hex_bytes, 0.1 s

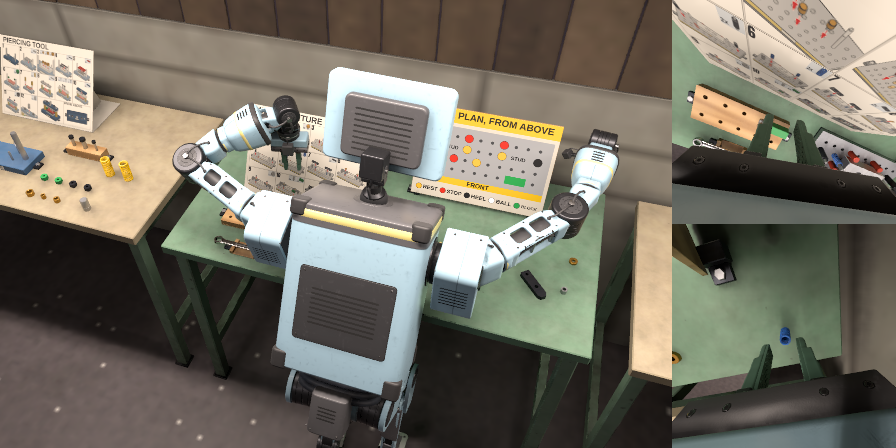R 729 1398 1409, 0 100 0, 33 0 94, 34. L -182 1299 1471, 0 100 0, 99 0 -11, 30. Base. Camera 1468, -3 73 68, 100 4 0

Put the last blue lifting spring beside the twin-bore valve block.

80080F855800800800B0D800800800800800800BAD800800800
